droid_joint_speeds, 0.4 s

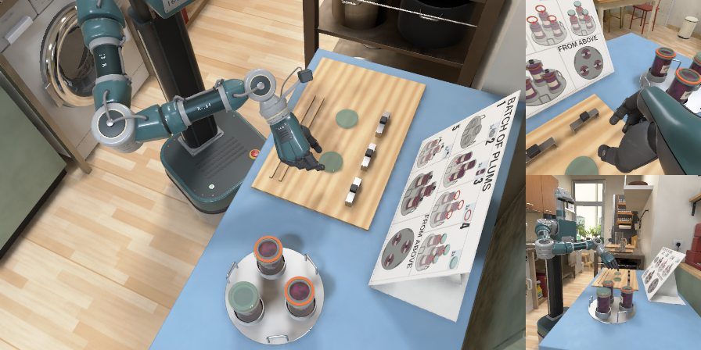R joints 63 31 -74 103 24 -78 117, 624 -4 116, 31 43 -85, 81 -58 0, 20, tips 15 23 125, 16 71 126, 7 44 74, -10 40 66, -21 39 60. Torso joints 659. Camera 1069 -418 1052, -45 26 -85, 63 77 -10

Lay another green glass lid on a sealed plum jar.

[-0.18, -0.09, -0.18, 0.01, -0.26, 0.09, 0.15, 0.51, 0.000, -0.028, 0.001, 0.000, 0.029, 0.001, 0.000, 0.000, 0.000, 0.000, 0.000, 0.000, 0.000, 0.000, 0.000, 0.000]
